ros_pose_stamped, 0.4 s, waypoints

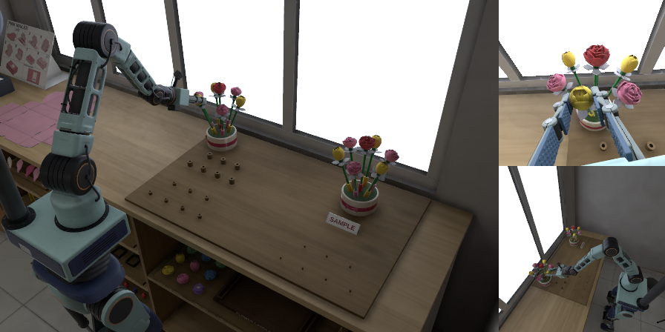R 709 138 266, 86 6 -51, 15 -98 14, 35. Base. Camera -507 -971 1152, 65 47 -60, 56 -83 -3
pose: {position: {x: 0.7091, y: 0.1382, z: 0.2664}, orientation: {x: 0.864, y: 0.100, z: 0.492, w: 0.022}}
gripper: {position: 0.0349}
base: {forward: 0.0000, left: 0.0000, turn_left: 0.000}

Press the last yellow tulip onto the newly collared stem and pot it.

pose: {position: {x: 0.7123, y: 0.1371, z: 0.2569}, orientation: {x: 0.865, y: 0.100, z: 0.492, w: 0.022}}
gripper: {position: 0.0295}
base: {forward: -0.0002, left: -0.0002, turn_left: 0.000}
